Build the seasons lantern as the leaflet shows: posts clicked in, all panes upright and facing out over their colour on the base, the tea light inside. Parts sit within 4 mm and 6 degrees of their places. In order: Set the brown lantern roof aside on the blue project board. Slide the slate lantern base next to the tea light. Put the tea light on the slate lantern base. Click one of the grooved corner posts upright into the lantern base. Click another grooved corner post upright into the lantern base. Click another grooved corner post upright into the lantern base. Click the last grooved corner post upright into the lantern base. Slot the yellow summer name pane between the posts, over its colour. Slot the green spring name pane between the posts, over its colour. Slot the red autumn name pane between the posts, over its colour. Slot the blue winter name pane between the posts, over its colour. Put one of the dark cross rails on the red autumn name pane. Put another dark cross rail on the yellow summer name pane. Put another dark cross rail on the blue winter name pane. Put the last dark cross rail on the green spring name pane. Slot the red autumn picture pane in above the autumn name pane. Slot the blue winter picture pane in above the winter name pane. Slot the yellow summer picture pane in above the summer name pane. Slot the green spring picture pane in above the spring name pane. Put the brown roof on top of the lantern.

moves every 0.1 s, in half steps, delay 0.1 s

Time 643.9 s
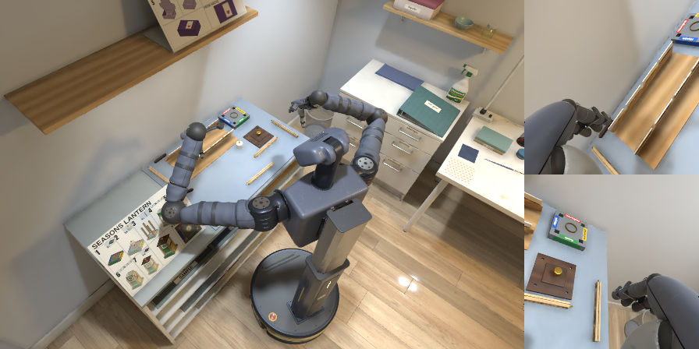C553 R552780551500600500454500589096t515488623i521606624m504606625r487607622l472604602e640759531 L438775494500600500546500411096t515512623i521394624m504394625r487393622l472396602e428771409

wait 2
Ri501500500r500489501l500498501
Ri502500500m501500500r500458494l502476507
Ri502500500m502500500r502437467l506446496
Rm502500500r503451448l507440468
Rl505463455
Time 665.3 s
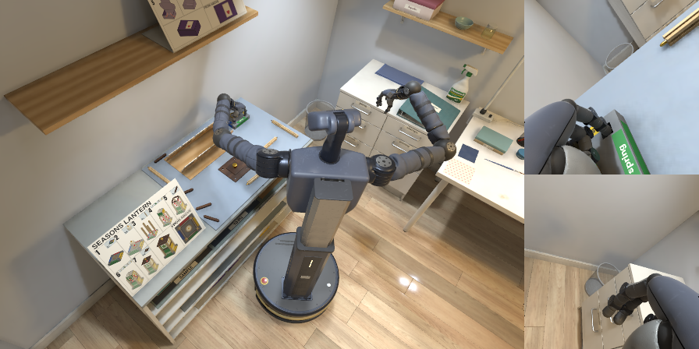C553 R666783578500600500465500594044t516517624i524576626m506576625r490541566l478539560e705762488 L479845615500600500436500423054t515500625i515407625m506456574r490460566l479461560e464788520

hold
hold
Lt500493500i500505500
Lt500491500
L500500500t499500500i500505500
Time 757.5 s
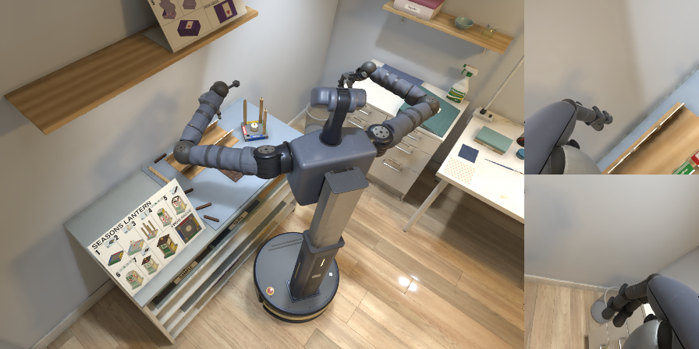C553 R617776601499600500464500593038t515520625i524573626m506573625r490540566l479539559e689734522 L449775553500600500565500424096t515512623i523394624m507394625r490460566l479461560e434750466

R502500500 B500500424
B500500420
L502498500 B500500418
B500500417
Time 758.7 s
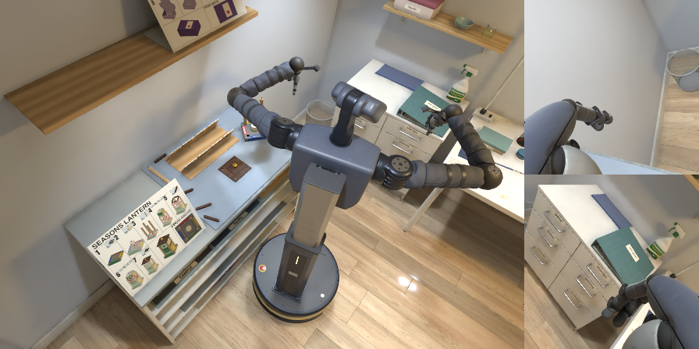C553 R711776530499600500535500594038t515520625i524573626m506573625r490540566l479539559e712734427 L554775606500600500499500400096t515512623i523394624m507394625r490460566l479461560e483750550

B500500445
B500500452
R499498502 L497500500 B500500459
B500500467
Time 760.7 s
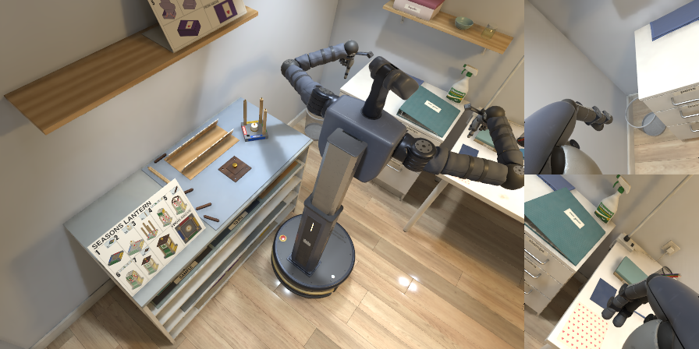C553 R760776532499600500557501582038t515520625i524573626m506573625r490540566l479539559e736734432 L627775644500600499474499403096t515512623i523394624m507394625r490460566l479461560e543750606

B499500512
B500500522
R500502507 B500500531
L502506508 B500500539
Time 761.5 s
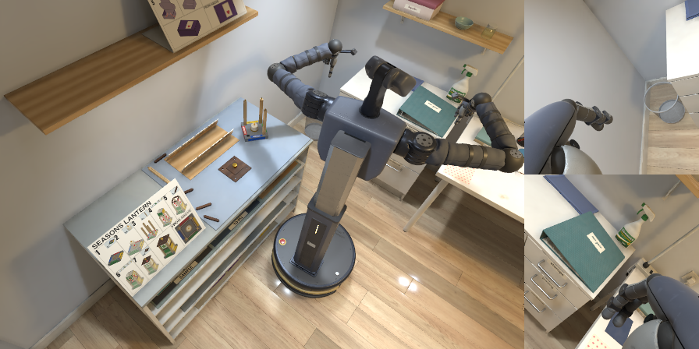C553 R750776557499600500543500590038t515520625i524573626m506573625r490540566l479539559e743734454 L599775645500600500490500400096t515512623i523394624m507394625r490460566l479461560e524750595

R499500504500498500500 B500500571
B500500575
B500500579
R499500498 B500500582
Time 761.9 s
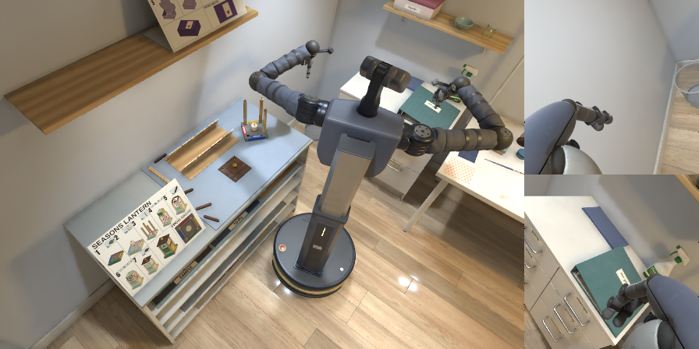C553 R730776586499600500523500597038t515520625i524573626m506573625r490540566l479539559e745734484 L565775641500600500511500401096t515512623i523394624m507394625r490460566l479461560e501750576

B500500583
R500500500 B500500584
B500500584
B500500583
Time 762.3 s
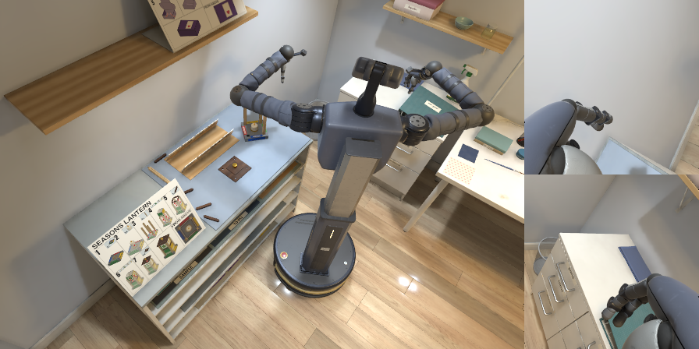C553 R701776614499600500498500600038t515520625i524573626m506573625r490540566l479539559e740734518 L527775627500600500535500406096t515512623i523394624m507394625r490460566l479461560e481750548

B500500580
B500500577
B500500574
B500500569
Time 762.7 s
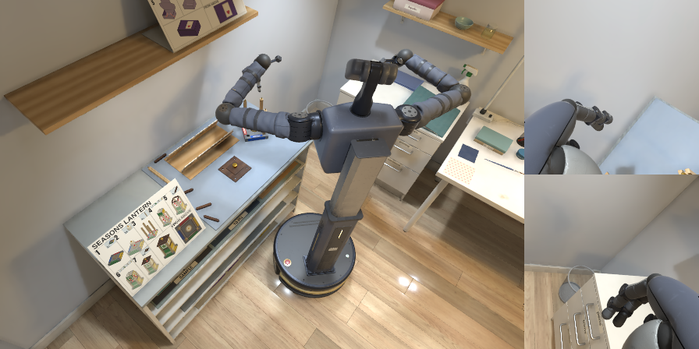C553 R666776633499600500474500597038t515520625i524573626m506573625r490540566l479539559e727734550 L494775604500600500556500417096t515512623i523394624m507394625r490460566l479461560e469750516

B500500563
R502500498 L502500500 B500500556
B500500550
R504500500 B500500542
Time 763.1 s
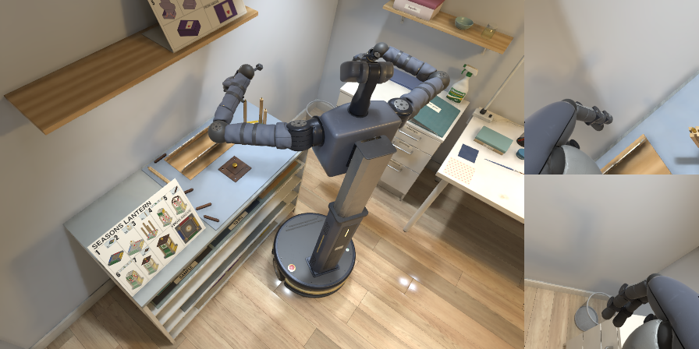C553 R636776642499600500456500590038t515520625i524573626m506573625r490540566l479539559e711734572 L473775581500600500571500429096t515512623i523394624m507394625r490460566l479461560e464750490

B500500534
L502500502 B500500526
R502500500 B500500518
R504500499500502500500 L504498503
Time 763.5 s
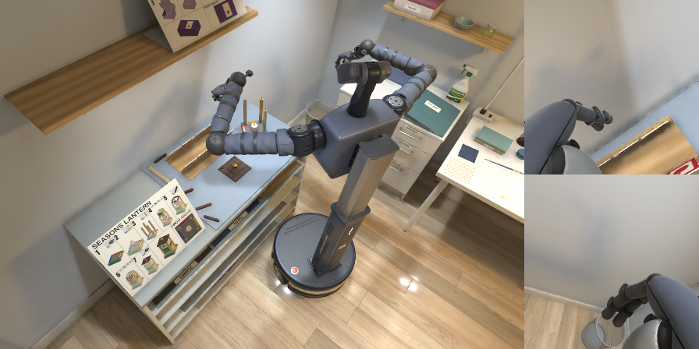C553 R619776645499600500447500585038t515520625i524573626m506573625r490540566l479539559e701734583 L463775566500600500578500437096t515512623i523394624m507394625r490460566l479461560e464750475

L502498502
hold
hold
hold
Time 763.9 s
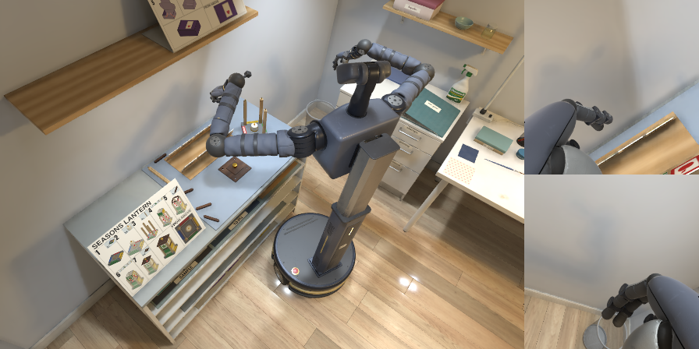C553 R617776645500600500447500585038t515520625i524573626m506573625r490540566l479539559e700734584 L462775565500600500579500439096t515512623i523394624m507394625r490460566l479461560e464750474

hold
L500502500
R500508500e500508500 L500508500e500508500
R502522500e500522500 L500520500e500520500
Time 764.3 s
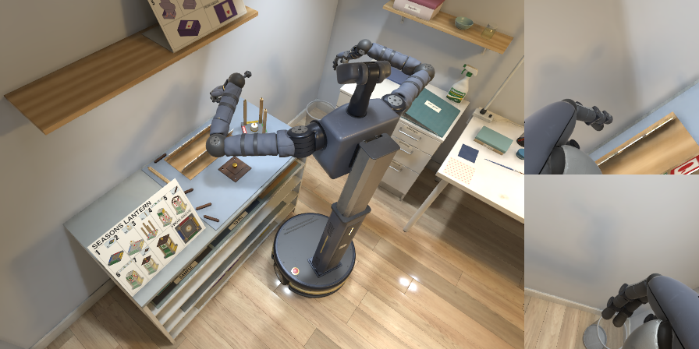C553 R617776645499600500447500585038t515520625i524573626m506573625r490540566l479539559e700734584 L462775565500600500579500439096t515512623i523394624m507394625r490460566l479461560e464750474

R500534500e500534500 L500532500e500534500
R500544500e500540500 L500544500e500542498
R498550500e500542500 L500550500e500544498
R500546500e500542500 L500546500e500542498
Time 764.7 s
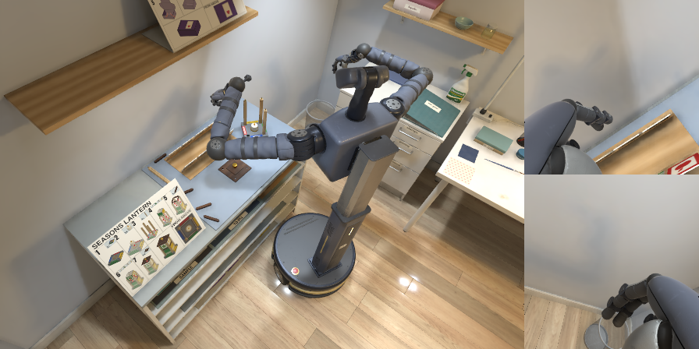C553 R617781645499600500447500585038t515520625i524573626m506573625r490540566l479539559e700741584 L462780565500600500579500439096t515512623i523394624m507394625r490460566l479461560e464756474

R500540500e500540500 L500542498e500540498
R502536500e500538500 L500536498e500538500
R500538500e500538500 L500538500e500538500
R500536500e500538500 L500538500e500536500
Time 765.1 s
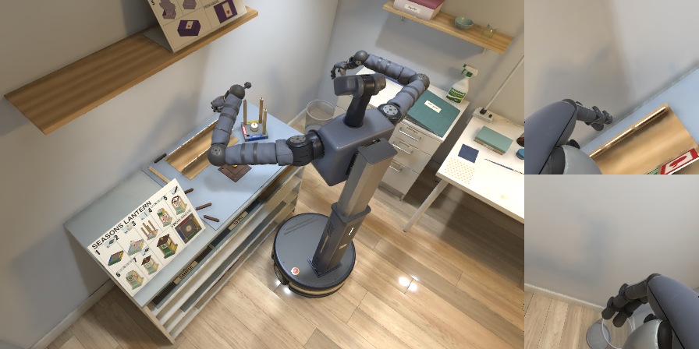C553 R617792645499600499447500585038t515520625i524573626m506573625r490540566l479539559e700749584 L462791565500600500579500438096t515512623i523394624m507394625r490460566l479461560e464765473

R500536500e500536500 L500538500e500536500
R500534498e500536500 L500534500e500536500
R500534498e500534500 L500532500e500534500
R500534500e500534500 L500534500e500534500
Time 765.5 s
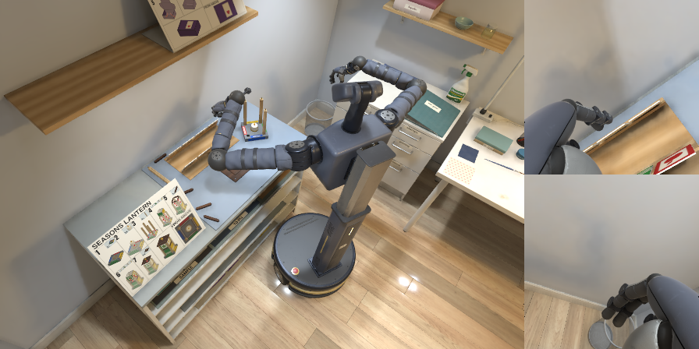C553 R617800645499600500447500585038t515520625i524573626m506573625r490540566l479539559e700757584 L462799565500600500579500438096t515512623i523394624m507394625r490460566l479461560e464773473

R500532500e500534500 L500534500e500534500
R500530500e500532500 L500530500e500534500
R500532500e500532500 L500530500e500532500
R500532500e500532500 L500532498e500532500
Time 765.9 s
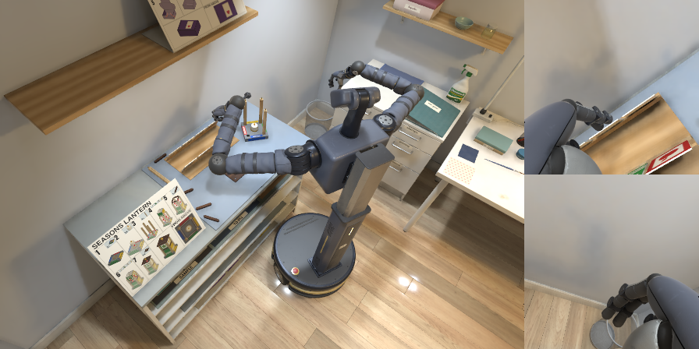C553 R617806645499600500447500585038t515520625i524573626m506573625r490540566l479539559e700764584 L462805565500600500579500439096t515512623i523394624m507394625r490460566l479461560e464780474

R500532500e500534500 L500532498e500534500
R500532500e500534500 L500532500e500534500
R500528500e500532500 L500528500e500530502
R500516500e500524500 L500516500e499524504
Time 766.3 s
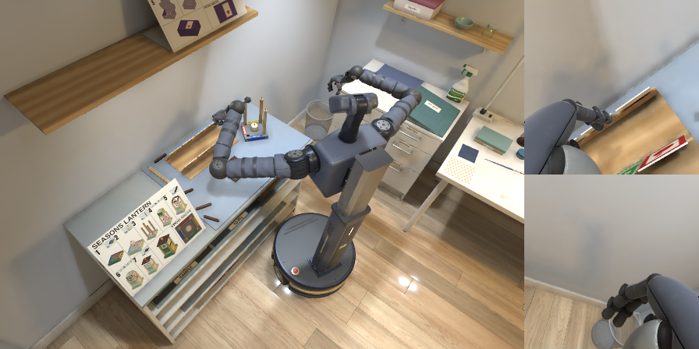C553 R617814645499600500447500585038t515520625i524573626m506573625r490540566l479539559e700771584 L462813565500600500579500439096t515512623i523394624m507394625r490460566l479461560e464787473

hold
hold
hold
hold
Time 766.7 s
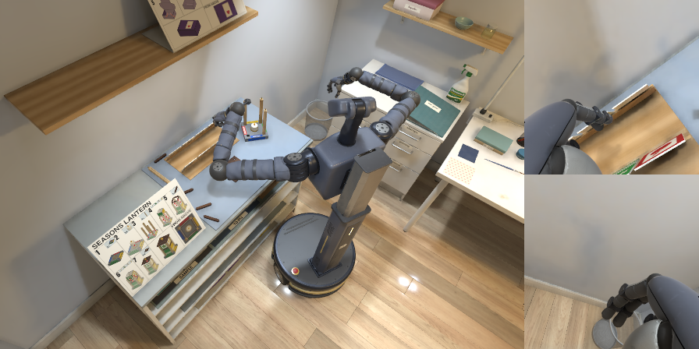C553 R617816645499600500447500585038t515520625i524573626m506573625r490540566l479539559e700774584 L462815565500600500579500439096t515512623i523394624m507394625r490460566l479461560e464790474

hold
L489504492500494500500t500487501i500508501m500509500
L475506481500486500500t500483501i500512501m500513500
L452508463500472500500t500486500i500513500m500513500
L430510449500460500500t500488500i500511500m500513500
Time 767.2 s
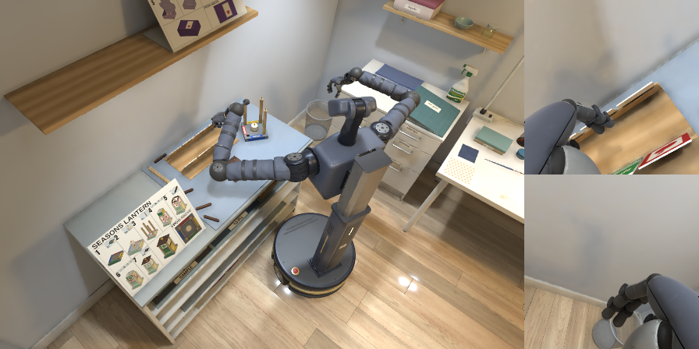C553 R617816645499600500447500585038t515520625i524573626m506573625r490540566l479539559e700774584 L459815563500600500582500442084t515501624i523403626m507402625r490460566l479461560e464790472

L415512439500452500500t500485500i500512500m500512500
L408514433500448500500t500486500i500512500m500512500
L404516431500448500500t500495500i500512500m500512500
L404516433500446502500t500498500i500505500m500505500
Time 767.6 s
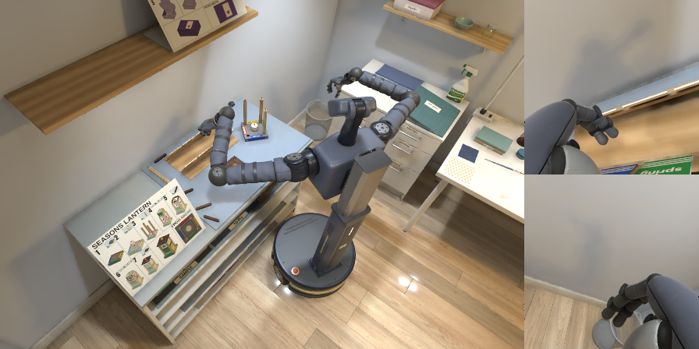C553 R617816645499600500447500585038t515520625i524573626m506573625r490540566l479539559e700774584 L442818551501600500596499472051t515484624i523418625m507418625r490460566l479461560e464789465

L404518433500446500500t500498500i500505500m500505500e500494486
L404520433500446500500e500492490
L404520431500448502500i500502500m500502500
L406522433498448502500t501487498i500507499m500507499r500500498l500499498
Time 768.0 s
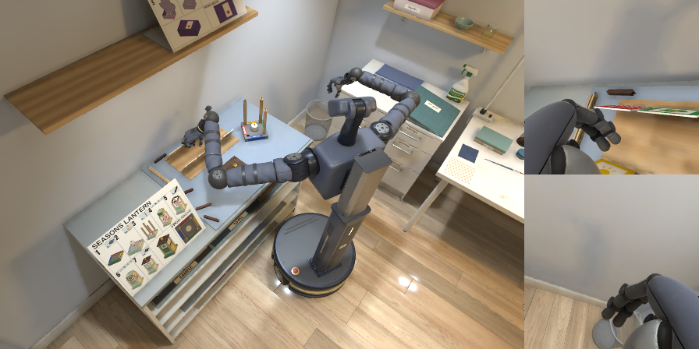C553 R617816645499600500447500585038t515520625i524573626m506573625r490540566l479539559e700775584 L422822536501600501599499512040t515481624i523426625m506426625r490460566l479461560e464788461

L406524433498446500500t500497500i500502500m500502500r500499500l500499500
L408528435500448500500t499502500i500499500m500499500r500500501l500500501
L410536436500450502500t499506501
L413542438500452502500
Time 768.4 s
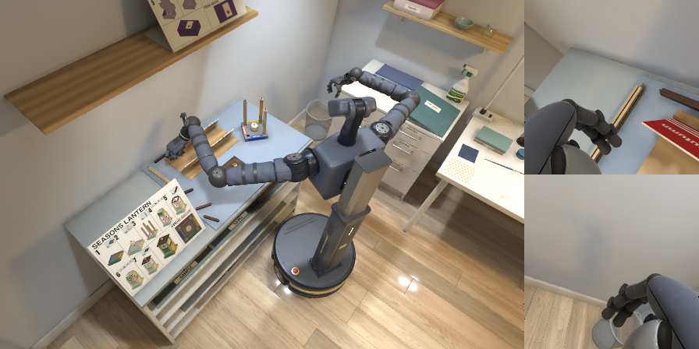C553 R617816645499600500447500585038t515520625i524573626m506573625r490540566l479539559e700775584 L402827522501600500587499549033t516476624i523429625m506429625r490460566l478461559e464789465

L422548446500456502500
L434552456500462502500
L454542470500474502500
L472526483498486502500
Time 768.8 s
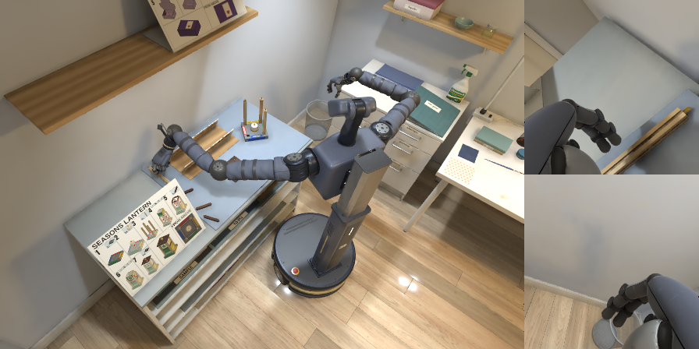C553 R617816645499600500447500585038t515520625i524573626m506573625r490540566l479539559e700775584 L385837510501600501567499575038t515479624i523427625m507427625r490460566l478461560e465791477

L487512494498494502500
L496504499500498502500
hold
hold
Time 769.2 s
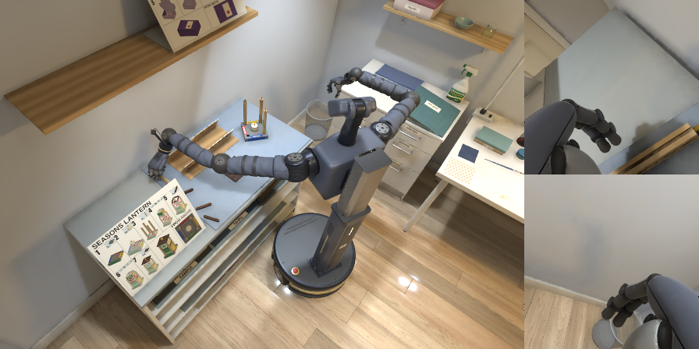C553 R617816645499600500447500585038t515520625i524573626m506573625r490540566l479539559e700775584 L381841507501600500561500579038t515480624i523427625m507427625r490460566l478461560e465791484

L500506500t500494500i500504500m500504500
L500516500
L500526502t500494500i500504500m500504500
L502532502t500495500i500505500m500504500
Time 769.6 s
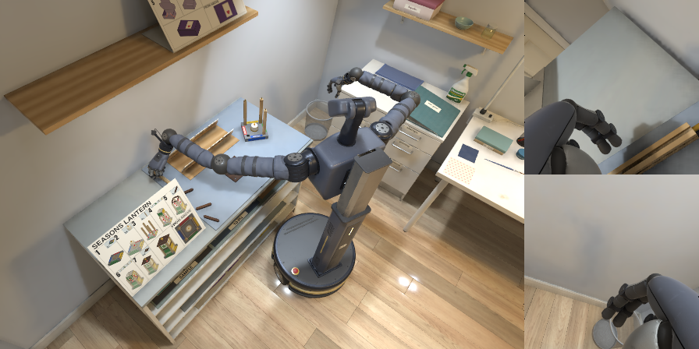C553 R617816645499600500447500585038t515520625i524573626m506573625r490540566l479539559e700775584 L381842507500600500561500579030t515475624i523430625m506430625r490460566l478461560e466792484

L502528502t500496500m500504500
L500520500t500496500i500505500m500504500
L500510500t500496500i500505500m500504500
Lt500496500i500505500m500504500
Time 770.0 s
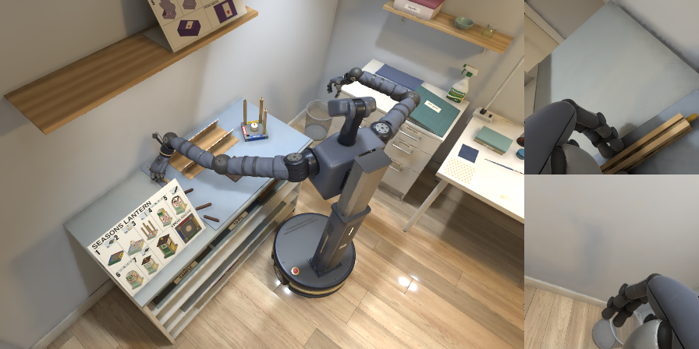C553 R617816645499600500447500585038t515520625i524573626m506573625r490540566l479539559e700775584 L381848507500600500561500579020t515470624i523435625m506435625r490460566l478461560e466794485

Lt500496500i500505500m500504500
Lt499500500i500501500m500504500
Lt500501500m500505500
Lt501493498i500503499m500501499l501500499
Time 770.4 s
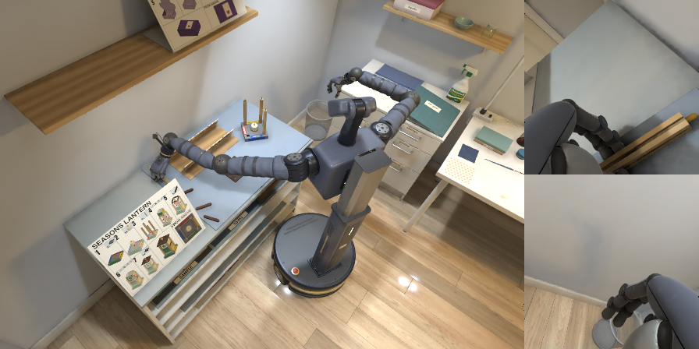C553 R617816645499600500447500585038t515520625i524573626m506573625r490540566l479539559e700775584 L381848507500600500561500579014t515468625i524439626m507439625r490460566l478461560e466794485

Lt502483495i499508498m499504498r500500497l501500497
Lt502476491i498511496m499508496
Lt502477491i498512495m499510495r500500497l501500497
Li498513495r500500497l501500497
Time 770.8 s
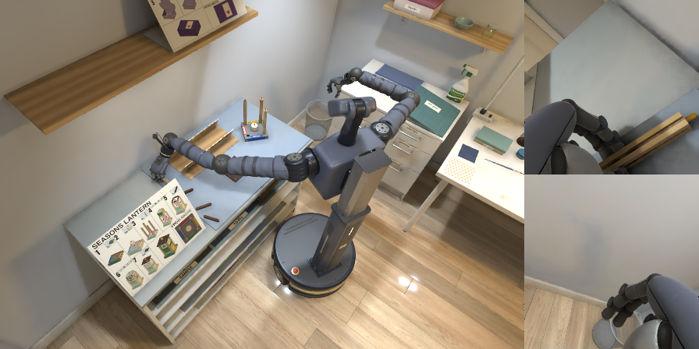C553 R617816645499600500447500585038t515520625i524573626m506573625r490540566l479539559e700775584 L381848507500600500561500579011t515466624i524440626m506439625r490460565l479461558e466794485

Lt503479492r500500497
Li498512496r500500497l500500498
Lr500500497l500500498
hold
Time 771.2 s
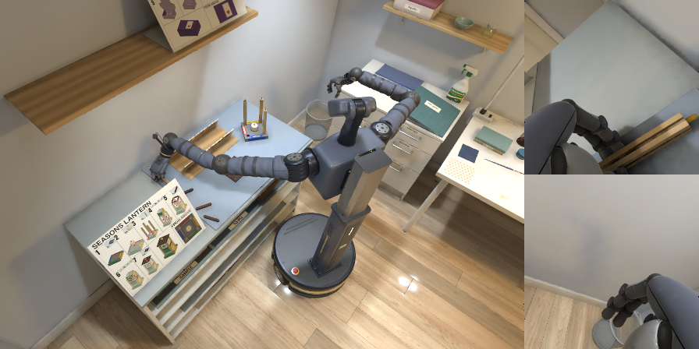C553 R617816645499600500447500585038t515520625i524573626m506573625r490540566l479539559e700775584 L381848507500600500561500579010t515465624i524441625m506440625r490460560l479461555e466794485

Lr500499498l500499498e502508502
hold
Le505516507
Lr499499499l500499499e507518509
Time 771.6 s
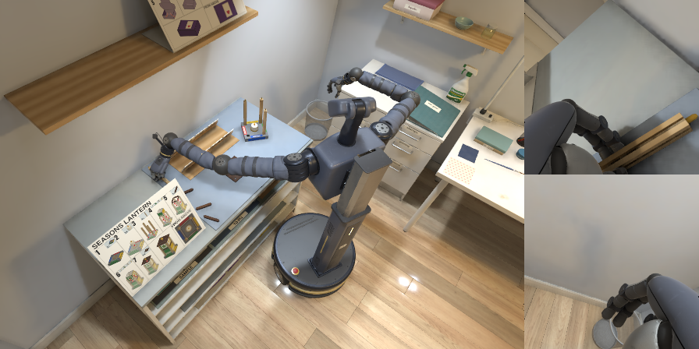C553 R617816645499600500447500585038t515520625i524573626m506573625r490540566l479539559e700775584 L381848507500600500561500579010t515465624i524441625m506440625r490460558l479460552e466795486

Le506518511
hold
L500500500r500499499l500499499e508514514
Le510514514
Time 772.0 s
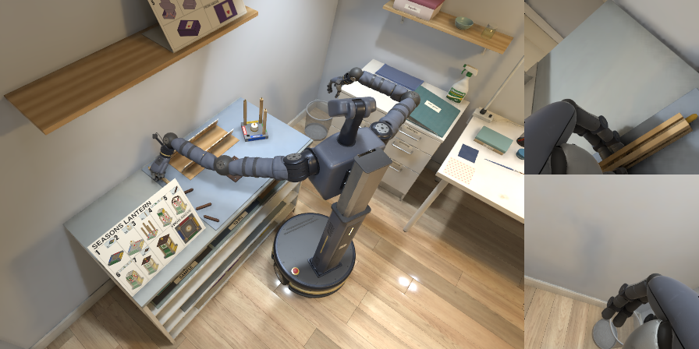C553 R617816645499600500447500585038t515520625i524573626m506573625r490540566l479539559e700775584 L381848507500600500561500579010t515465624i524441625m506440625r490459557l478459551e468798487

Le508514514
hold
hold
hold
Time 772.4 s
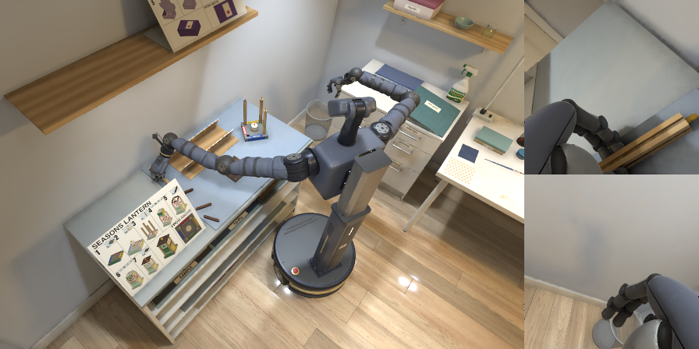C553 R617816645499600500447500585038t515520625i524573626m506573625r490540566l479539559e700775584 L381849507500600500561500579010t515465624i524441625m506440625r490458556l478458551e469801490

hold
L500494500t503480493m500509496r500499499
L500490500t503483494i498510496m500507497
L500488500t502485495i498509497
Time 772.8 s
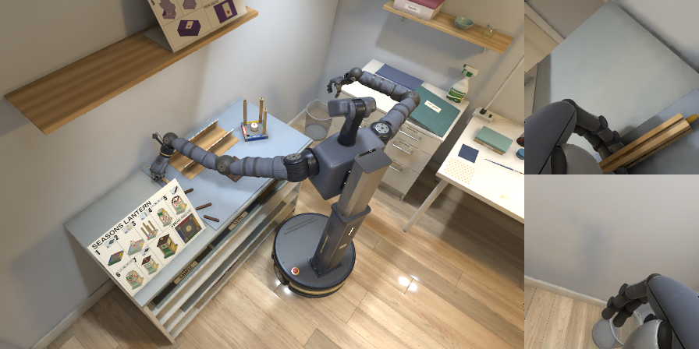C553 R617816645499600500447500585038t515520625i524573626m506573625r490540566l479539559e700775584 L381848507500600500561500579010t515465624i524441625m506440625r490458556l478458551e469801490

L500488500t502487496i498508497m500506498
L500492500t502488496m500505498
Li499508498
Lt502489497i499507498
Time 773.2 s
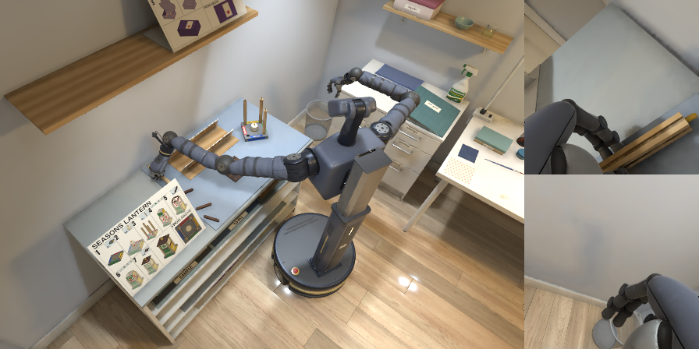C553 R617816645499600500447500585038t515520625i524573626m506573625r490540566l479539559e700775584 L381846507500600500561500579011t515466624i523440625m507440625r490457555l478458551e469800490

Lm499504498
L502498500t501490497
R500490500e500488500 L502490500e502494500
R500474500e500472500 L500474500e502476500
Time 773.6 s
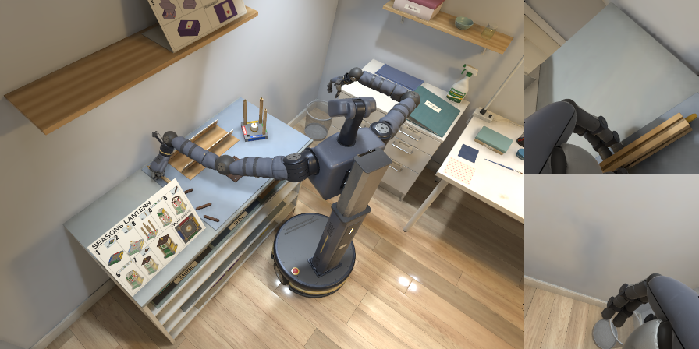C553 R617816645499600499447500585038t515520625i524573626m506573625r490540566l479539559e700775584 L381846507500600500561500579012t515466624i523440626m506440625r490457555l478458551e469800490

R500458498e500462500 L500458500m500504499e500464500
R502452498e500462500 L500450498e500462498
R502456500e500462500 L500456498e500462498
R500462500e500462500 L500462500e500462500
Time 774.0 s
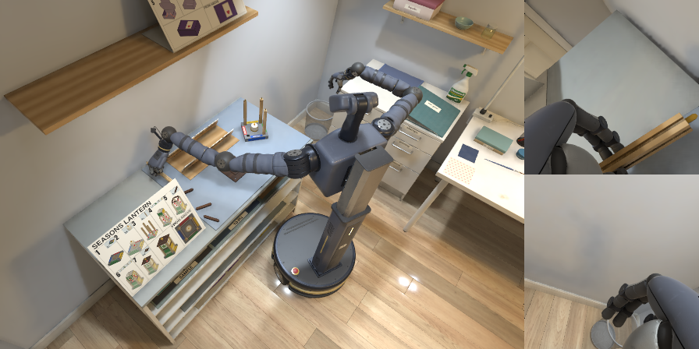C553 R617807645499600500447500585038t515520625i524573626m506573625r490540566l479539559e700768584 L381837507500600500561500579012t515466624i523440626m506439625r490457555l478458551e469794490

R500468500e500464500 L500468500e502464500
R500478500e500466500 L500476500e502466502
L500490500
hold
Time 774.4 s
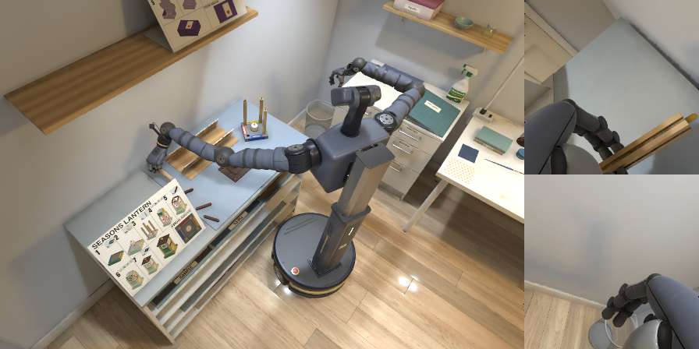C553 R617801645500600500447500585038t515520625i524573626m506573625r490540566l479539559e700760584 L381831507500600500561500579012t515466624i523440626m506439625r490457555l478458551e469786490

hold
hold
hold
L511490506503500505500
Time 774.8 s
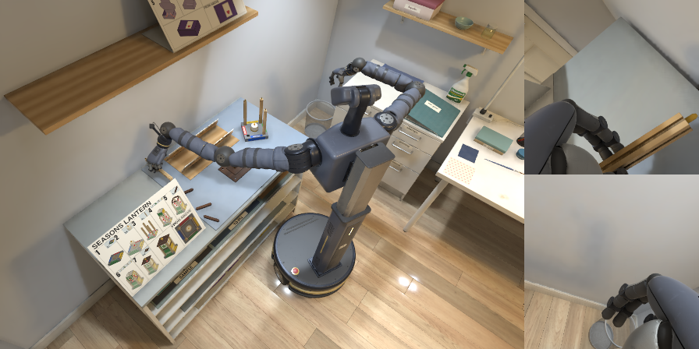C553 R617801645500600500447500585038t515520625i524573626m506573625r490540566l479539559e700760584 L381831507500600500561500579012t515466624i523440626m506439625r490457555l478458551e469785490

L524480514507504509500
L541472523510506512500
L554464530514508515500
L569462538517512519500
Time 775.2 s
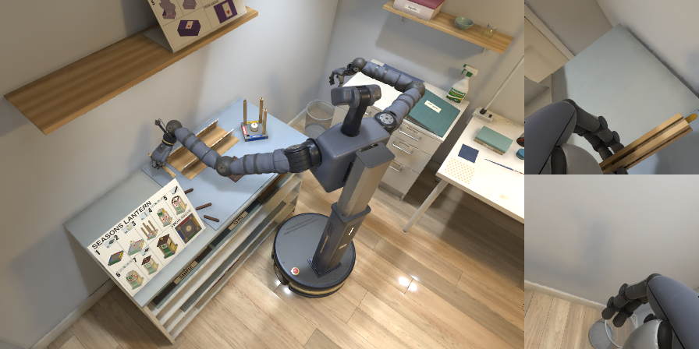C553 R617801645499600500447500585038t515520625i524573626m506573625r490540566l479539559e700760584 L387827511493600505564500577012t515466624i523440626m506439625r490457555l478458551e470793482

L583462547523514522500
L594466553526516525500
L603474560530516525500
L609482563532518526500e541556462
